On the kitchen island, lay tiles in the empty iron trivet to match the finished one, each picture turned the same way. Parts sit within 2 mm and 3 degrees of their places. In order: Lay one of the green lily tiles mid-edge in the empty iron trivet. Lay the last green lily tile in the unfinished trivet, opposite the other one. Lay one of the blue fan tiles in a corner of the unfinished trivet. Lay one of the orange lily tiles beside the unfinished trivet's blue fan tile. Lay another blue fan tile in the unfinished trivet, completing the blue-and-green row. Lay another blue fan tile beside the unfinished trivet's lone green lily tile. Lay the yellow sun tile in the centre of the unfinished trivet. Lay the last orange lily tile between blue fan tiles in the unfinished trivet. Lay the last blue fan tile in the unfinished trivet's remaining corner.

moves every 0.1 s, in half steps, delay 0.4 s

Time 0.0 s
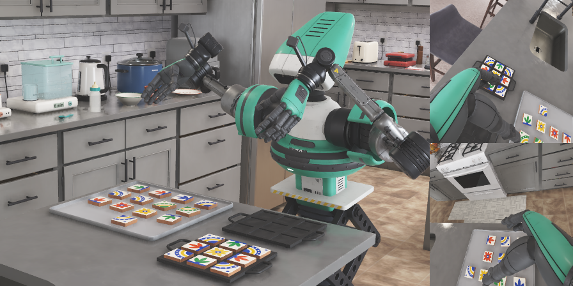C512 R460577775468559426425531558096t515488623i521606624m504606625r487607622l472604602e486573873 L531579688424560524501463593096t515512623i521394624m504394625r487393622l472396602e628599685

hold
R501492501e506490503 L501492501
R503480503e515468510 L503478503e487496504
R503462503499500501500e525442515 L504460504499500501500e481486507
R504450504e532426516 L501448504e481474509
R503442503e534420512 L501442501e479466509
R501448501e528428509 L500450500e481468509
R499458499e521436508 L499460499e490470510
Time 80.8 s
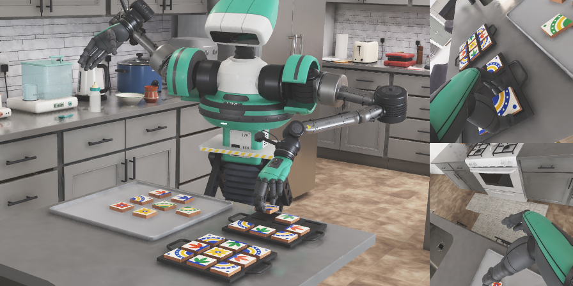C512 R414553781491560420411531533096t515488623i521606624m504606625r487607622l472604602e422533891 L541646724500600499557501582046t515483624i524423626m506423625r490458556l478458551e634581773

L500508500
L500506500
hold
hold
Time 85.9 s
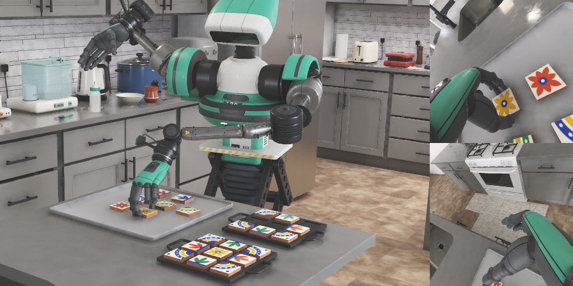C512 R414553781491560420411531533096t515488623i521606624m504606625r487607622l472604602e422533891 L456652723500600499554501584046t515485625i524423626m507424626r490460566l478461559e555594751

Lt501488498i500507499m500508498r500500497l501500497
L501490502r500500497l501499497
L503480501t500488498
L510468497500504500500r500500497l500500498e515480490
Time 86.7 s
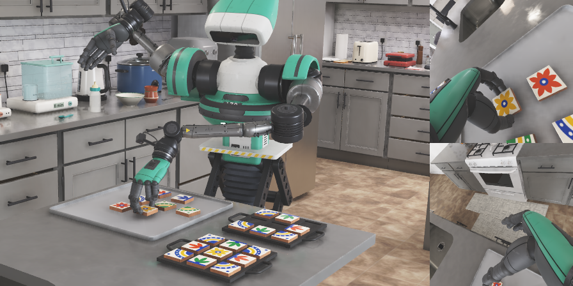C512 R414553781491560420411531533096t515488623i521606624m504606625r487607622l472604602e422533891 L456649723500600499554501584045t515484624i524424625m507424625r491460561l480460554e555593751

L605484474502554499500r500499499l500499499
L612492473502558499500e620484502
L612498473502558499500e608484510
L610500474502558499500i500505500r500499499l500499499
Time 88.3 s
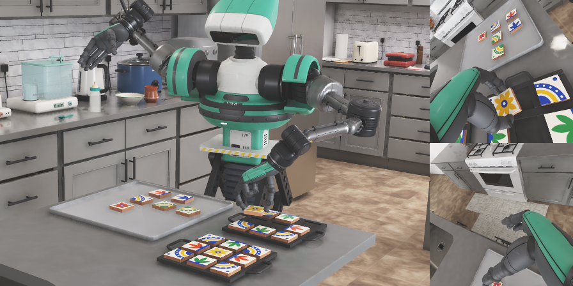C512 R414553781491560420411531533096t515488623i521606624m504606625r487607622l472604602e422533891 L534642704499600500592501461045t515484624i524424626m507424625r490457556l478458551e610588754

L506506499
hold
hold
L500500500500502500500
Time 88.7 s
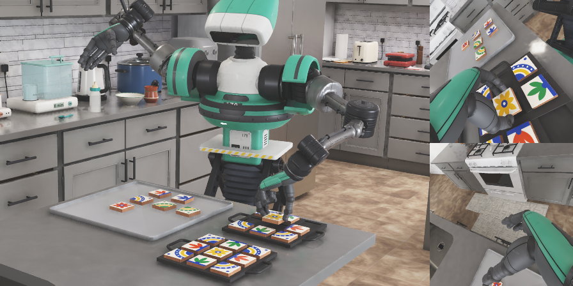C512 R414553781491560420411531533096t515488623i521606624m504606625r487607622l472604602e422534891 L546646701498600501583502444045t515484624i524424626m507424625r490457556l478458551e608589753

L498504501
L497506499
L498510501
L500510500
L500510500
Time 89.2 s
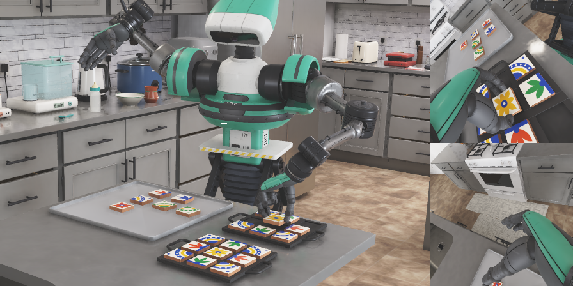C512 R414553781491560420411531533096t515488623i521606624m504606625r487607622l472604602e422533891 L546647701499600501582501443045t515484624i524424626m507424625r490457556l478458551e608589753

L500508500
L500506500
hold
hold
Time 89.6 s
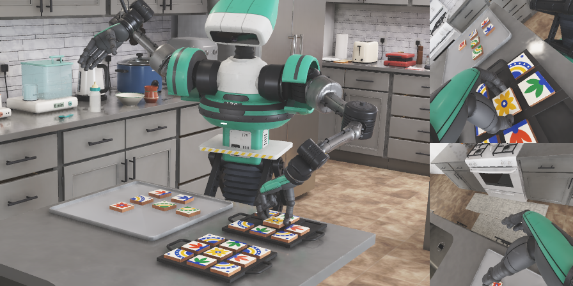C512 R414553781491560420411531533096t515488623i521606624m504606625r487607622l472604602e422533891 L546649701499600501582501443045t515484624i524424626m507424625r490457556l478458551e607590753

hold
L501500502t501492499i499503499m500504499
Lt500499500i500501500m500501500
L500500500t500501500i500499500m500499500
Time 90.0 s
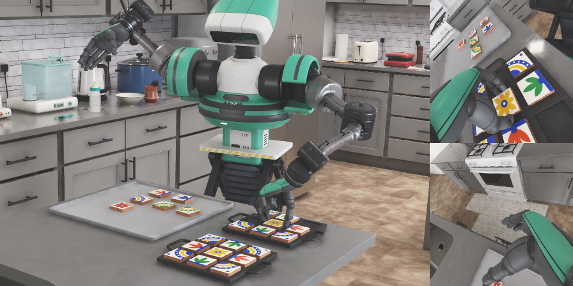C512 R414553781491560420411531533096t515488623i521606624m504606625r487607622l472604602e422533891 L546650701499600501582501443045t515484624i524424626m507424625r490457556l478458551e607590753

Lt500501500i500498500m500498500
L500498500t500502500i500498500m500498500
L500494500i500498500m500498500
L500488500i500498500
L498480501t500499500r500501502l500501501
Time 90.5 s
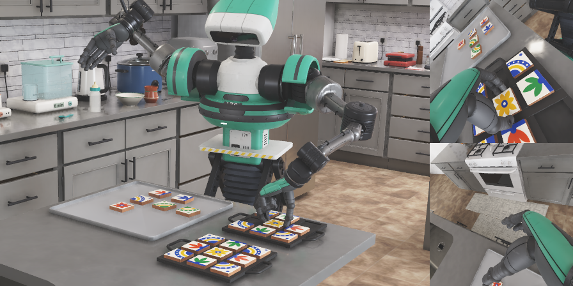C512 R414553781491560420411531533096t515488623i521606624m504606625r487607622l472604602e422533891 L546650701499600501582501443048t515486624i524423625m507423626r490457556l478458551e607591753

L491472509t500499500r500502506l500502505
L480466517500502500500r500501505l500501504
L459466534r500501503l501501506
L439470551500502500500r500502504
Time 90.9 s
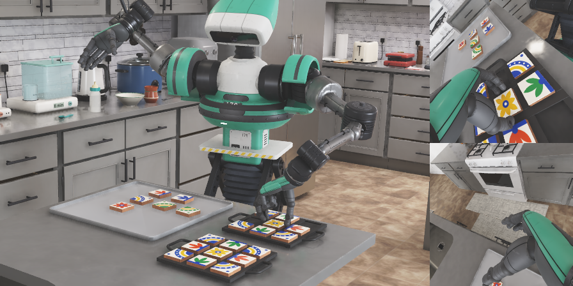C512 R414553781491560420411531533096t515488623i521606624m504606625r487607622l472604602e422533891 L546649701499600501582501443052t515487624i524420625m507421626r490457556l478458551e607590753

L421478569500502500500l501501504e498496496
L408486580500504500500l500500502e490496494
L401492584r500500502e479500490
L399496585e469506487
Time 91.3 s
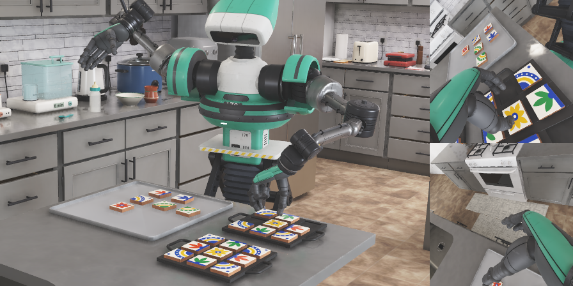C512 R414553781491560420411531533096t515488623i521606624m504606625r487607622l472604602e422533891 L539642706499600500581501442051t515486624i524420625m507421626r490459561l479460556e608589753

L399500585501502502500r500499501e461510486
L401500584501504502500e452510484
L401500584500504500500e444508483
L401498584e438506484
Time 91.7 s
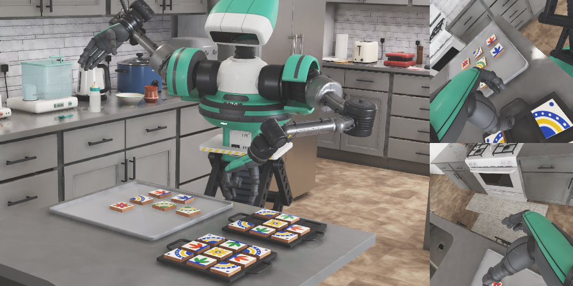C512 R414553781491560420411531534096t515488623i521606624m504606625r487607622l472604602e422533891 L520640722499600500580501440051t515486624i524420625m507421626r491461565l479461559e606588752

L401500584501502502500e430508486
L400498582499504503500e423506490
L400504582e416508493
L402506581500504500500e411506498
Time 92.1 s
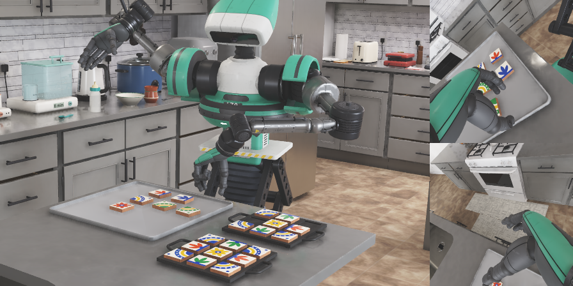C512 R414553781491560420411531534096t515488623i521606624m504606625r487607622l472604602e422533891 L500640740500600501579501439051t515486624i524420625m507421626r491460566l479461559e597590749

L412512574e419508503
L426516562e429510507
L448522544499502503500e453512508
L469526527
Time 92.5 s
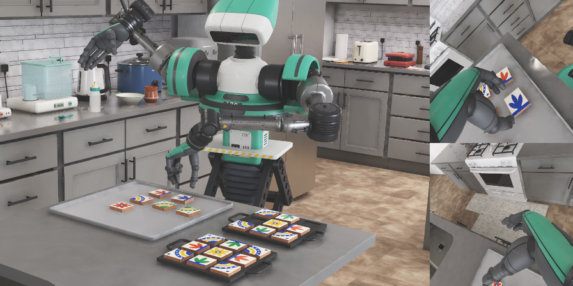C512 R414553781490560420411531534096t515488623i521606624m504606625r487607622l472604602e422533891 L479640757499600500578501437051t515486624i524420625m507421626r491460566l479461559e581591747

L487516513
hold
hold
hold
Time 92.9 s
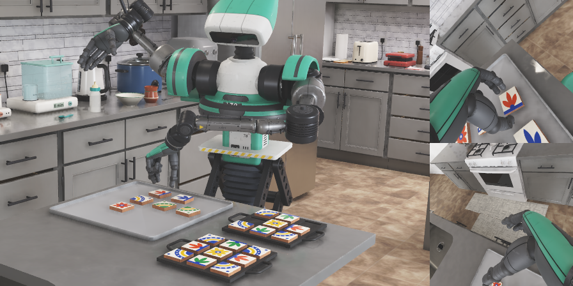C512 R414553781491560420411531534096t515488623i521606624m504606625r487607622l472604602e422534891 L465644768500600501576501435051t515486624i524420625m507421626r491460566l479461559e566593748

L498506501t500502500i500498500m499497500
L495514503500502500500t500503500i500497500m499496500
L496522504t500503500
L499526503
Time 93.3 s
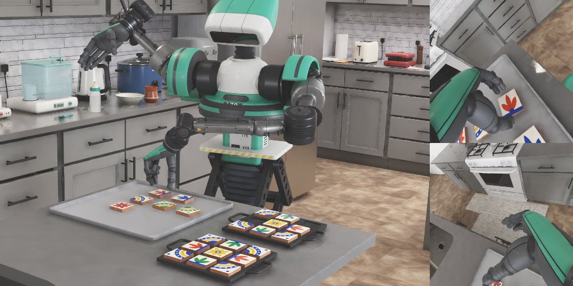C512 R414553781491560420411531533096t515488623i521606624m504606625r487607622l472604602e422534891 L464646769499600501576501435051t515486624i524420625m507421626r491460566l479461559e564594749

L500522500
L502514499
hold
hold
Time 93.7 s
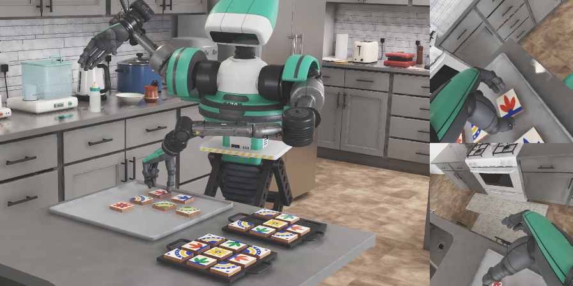C512 R414553781491560420411531533096t515488623i521606624m504606625r487607622l472604602e422534891 L463649770499600501576501435057t515489624i524417625m506417626r491460566l479461559e563595749

hold
L500500500
L500502500
hold
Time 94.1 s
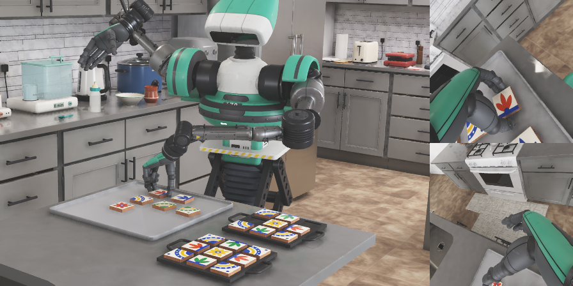C512 R414553781491560420411531533096t515488623i521606624m504606625r487607622l472604602e422534891 L463651770499600501576501435057t515489624i524417625m506417626r491460566l479461559e563597750

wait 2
Lt500494500i500506500m500506500
Lt500488500i500511500m500511500
Lt500488500i500512500m500512500
Lt500497500i499500500m500501500
Lt501492499i499500500m500501499r499500498l500500499
Lt501487498i499502499m500502498r500500497l501500497
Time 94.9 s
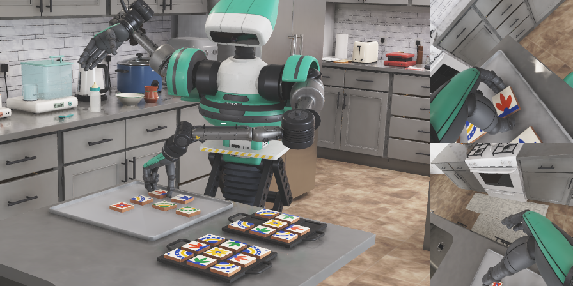C512 R414553781491560420411531533096t515488623i521606624m504606625r487607622l472604602e422534891 L463652770499600501576501435055t515488624i524418625m506418626r491460566l479461559e563597750

L500494500t501489498i500505499m500504498r500500497
L500484500t501488498i500508499m500508498r500500497l501499497
L504474496r500500497
L512468489r500500497l500500498
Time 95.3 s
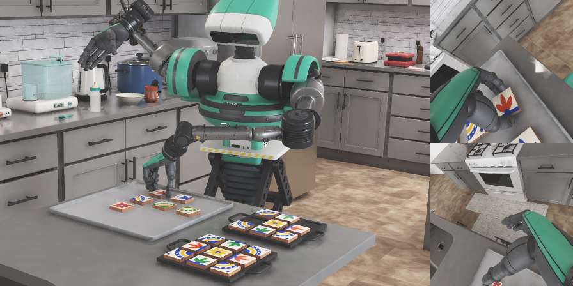C512 R414553781491560420411531533096t515488623i521606624m504606625r487607622l472604602e422534891 L463652770499600501576501435047t515484625i524422626m506422626r490460565l479461559e563597750

L529464474500498500500r500500497l500500498
L550466457e550480488
L570474440500496500500m500506499r500499498l500499498e571482489
L586480427e582486494
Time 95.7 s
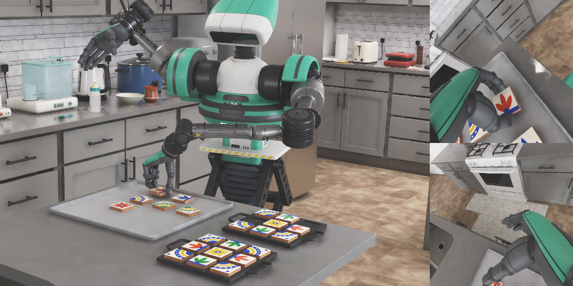C512 R414553781491560420411531533096t515488623i521606624m504606625r487607622l472604602e422534891 L463649770499600501576501435045t515483624i524423625m506423625r490460561l479460555e563596749

L595488418502496499500e585492500
L596494415502496499500r499499499l500499498e583494505
L597500417501496497500e576494509
L597500417499496498500e569492512
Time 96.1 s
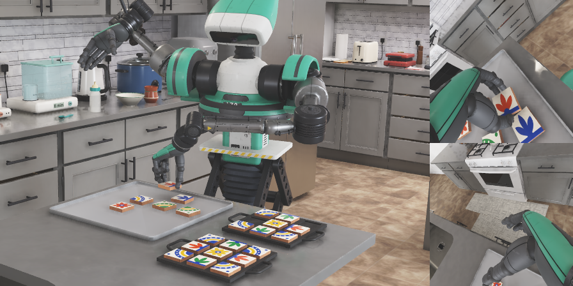C512 R414553781491559420411531533096t515488623i521606624m504606625r487607622l472604602e422534891 L473643761499600500577501436045t515483624i524423625m506423625r491460558l479460553e573592747

L597500417500496500500i499506499r500499499e564492515
L597500417500496500500e555492515
L596502415501496497500e546494515
L596502415499494498500e538494512
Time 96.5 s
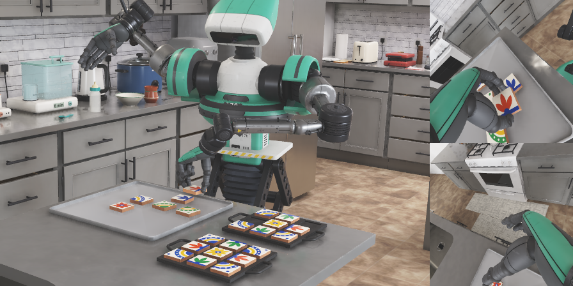C512 R414553781491560420411531533096t515488623i521606624m504606625r487607622l472604602e422534891 L493641744499600501579502438045t515483624i524423626m506423625r490459557l478458551e590591748

L588508422e528496511
L577514432500496500500e520496508
L561518447
L543524465
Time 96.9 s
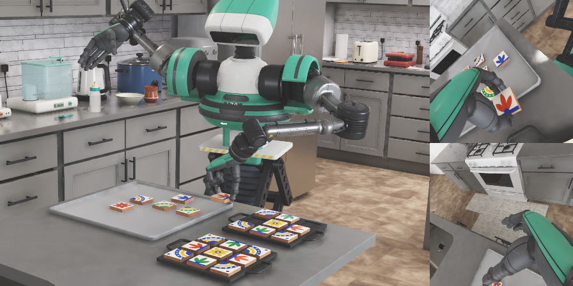C512 R414553781491559420411531533096t515488623i521606624m504606625r487607622l472604602e422534891 L513641727499600501580501441045t515483624i524423625m506423625r490458556l478458551e602590751

L521520480
hold
hold
hold
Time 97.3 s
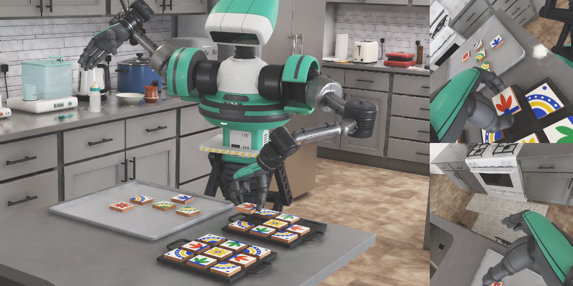C512 R414553781491560420411531533096t515488623i521606624m504606625r487607622l472604602e422534891 L529644713498600501582502443045t515483624i524423625m506423625r490458556l478458551e607589753

hold
L500500500
L500504500
L498508501
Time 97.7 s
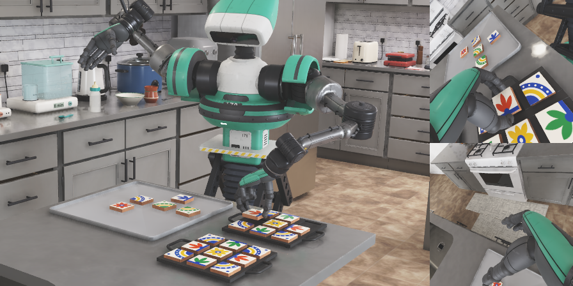C512 R414553781491560420411531533096t515488623i521606624m504606625r487607622l472604602e422534891 L532647710499600501582501443045t515483624i524423625m506423625r490458556l478458551e607590753

L498510501
L500512500
L500512500
L500510500
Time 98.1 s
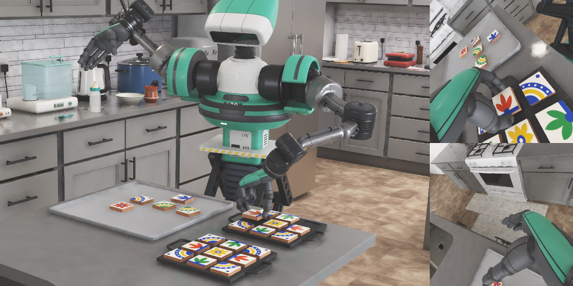C512 R414553781491560420411531533096t515488623i521606624m504606625r487607622l472604602e422534891 L532647710499600500582501443045t515483624i524423625m506423625r490458556l478458551e607590753

L500506500
hold
hold
L500500500t500489499r500499500
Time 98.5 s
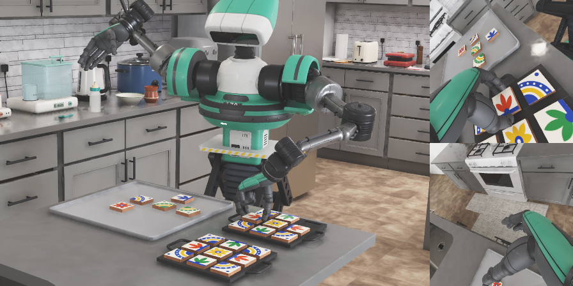C512 R414553781491560420411531533096t515488623i521606624m504606625r487607622l472604602e422534891 L532650710499600501582501443045t515483624i524423625m506423625r490458556l478458551e606591753

L500502500t500495500i500503500m500503500
Lt500501500i500499500m500499500r500501500
Lr500501500
L500500500t500502500i500498500m500498500
L500496500m500498500
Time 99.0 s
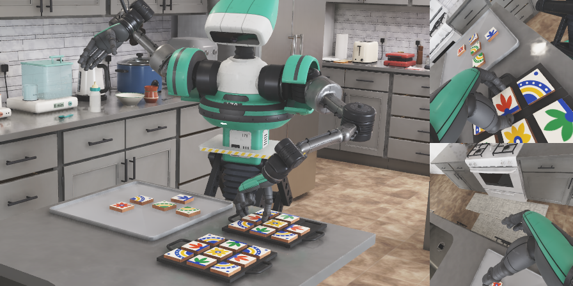C512 R414553781491560420411531533096t515488623i521606624m504606625r487607622l472604602e422534891 L532651710499600500582501443046t515483624i524423625m506423625r490458556l478458551e606591753

L500488500
L498480501t500501500r500500501l500500501
L492472506r500500503l500501503
L479466513r500501504l501503504
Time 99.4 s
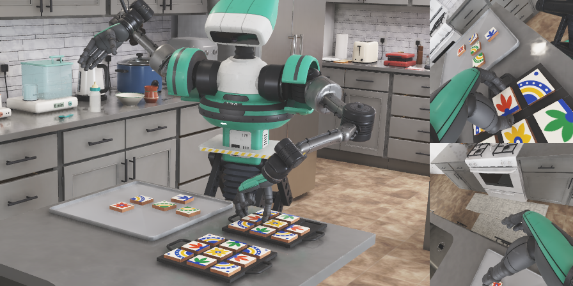C512 R414553781491560420411531533096t515488623i521606624m504606625r487607622l472604602e422534891 L532651710499600500582501443049t515485624i524421625m506421626r490458556l478458551e606591753

L455466525r500501507l500501504
L430470538l500501502
L408478549r500501504l500500502e462494483
L393484554r500500502e450496481
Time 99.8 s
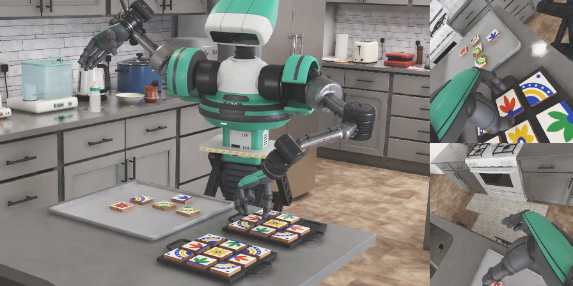C512 R414553781491560420411531533096t515488623i521606624m504606625r487607622l472604602e422534891 L531647711499600500582501443051t515486624i524421626m506420626r490458557l478459552e606590753

L387492560r500500502l501500502e439500482
L388498561500500500500e434506484
L388498559l500500502e428504487
L388500559l500500502e420506489
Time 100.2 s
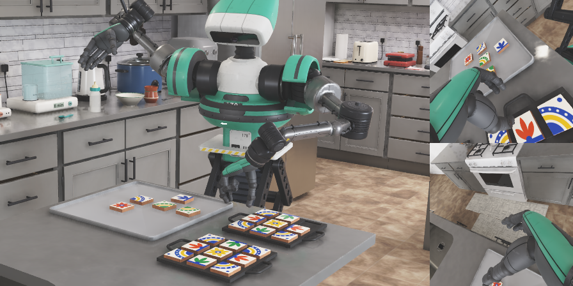C512 R414553781491560420411531534096t515488623i521606624m504606625r487607622l472604602e422534891 L518641718499600500582501443051t515486624i524421626m506420626r490460564l478460556e602589751

L388498559e416504493
L388502559e411502498
L387502560
L390506558
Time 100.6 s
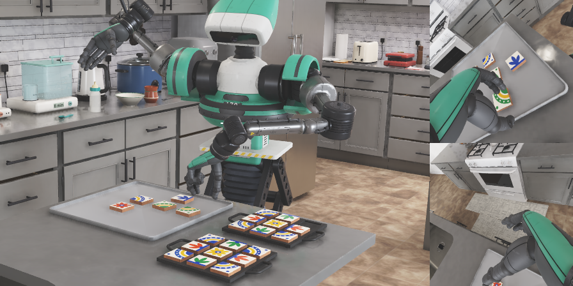C512 R414553781491560420411531534096t515488623i521606624m504606625r487607622l472604602e422533891 L495640730500600501582501443051t515486624i524421626m506420626r490460566l479461558e588590747

L401510552
L416516542
L441520530e446504516
L464522518
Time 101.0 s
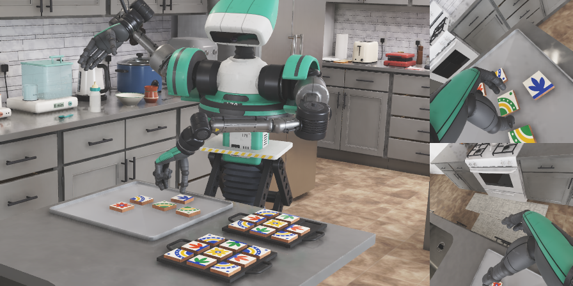C512 R414553781491560420411531534096t515488623i521606624m504606625r487607622l472604602e422533891 L471640742500600501582501443051t515486624i524420626m506420626r490460566l479461559e570590747

L484514508
hold
hold
hold
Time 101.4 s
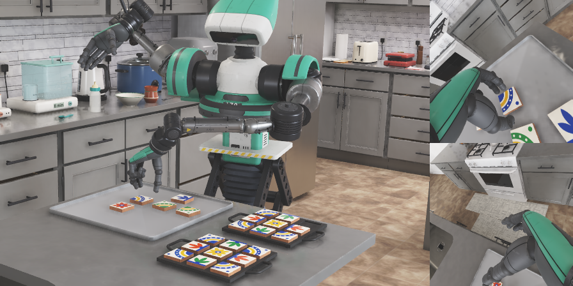C512 R414553781491560420411531534096t515488623i521606624m504606625r487607622l472604602e422533891 L454644751500600501582501443051t515486624i524420626m506420626r490460566l479461559e553592751

L499508498500502500500t500502500i500497500m500498500
L497516499t500503500i500496500m500497500
L496524502t500503500
L498528501
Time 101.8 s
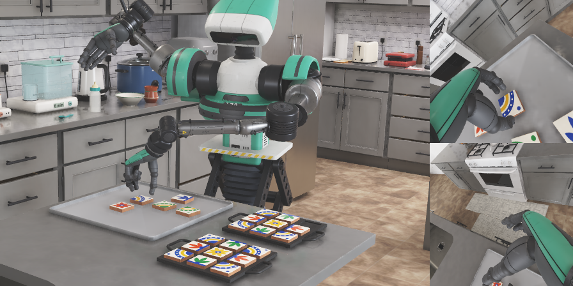C512 R414553781491560420411531533096t515488623i521606624m504606625r487607622l472604602e422534891 L451645752499600501582501443051t515486624i524420626m506420626r490460566l479461559e551592752

L500522500
L500512500
hold
L500502500
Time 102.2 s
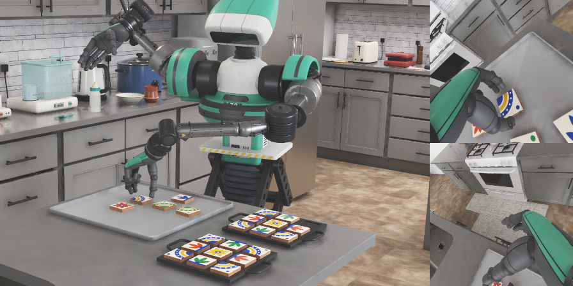C512 R414553781491560420411531533096t515488623i521606624m504606625r487607622l472604602e422534891 L451648752499600501582501442057t515489624i524417626m506417626r490460566l479461559e550594752

hold
hold
hold
L503502501
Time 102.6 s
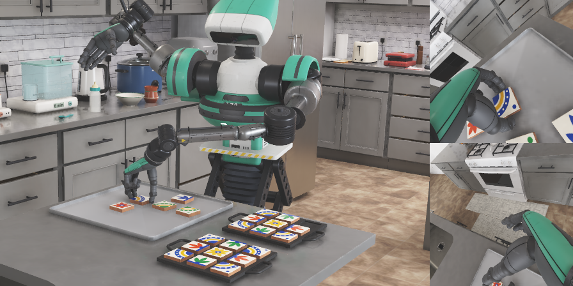C512 R414553781491560420411531533096t515488623i521606624m504606625r487607622l472604602e422534891 L451652752499600501582501442058t515489624i524417626m506417626r490460566l479461559e550595753

hold
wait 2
Lt500494500i500506500m500506500
Lt500488500i500511500m500511500
Lt500488500i500512500m500512500
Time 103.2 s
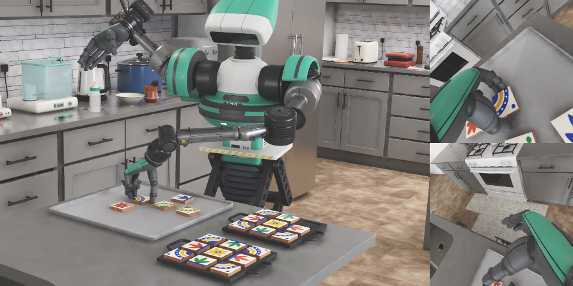C512 R414553781491560420411531533096t515488623i521606624m504606625r487607622l472604602e422534891 L451652752499600501582501442058t515489624i524417626m506417626r490460566l479461559e550595753

Lt500499500i499500500m500501500
Lt501494499i499500500m500501499r500500498l500500499
Lt501488498i499502499m500502498r500500497l500500497
L500494500i500504499m500504498l501500497
L500484500t500488498i499507499m500508498r500500497
